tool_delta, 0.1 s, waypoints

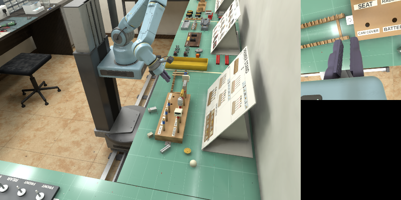R 41 631 974, 59 80 -13, -22 0 -97, 14. Base. Camera 743, -4 61 79, 100 7 0

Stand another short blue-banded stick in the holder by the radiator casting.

R508442507501468499500 B500500500
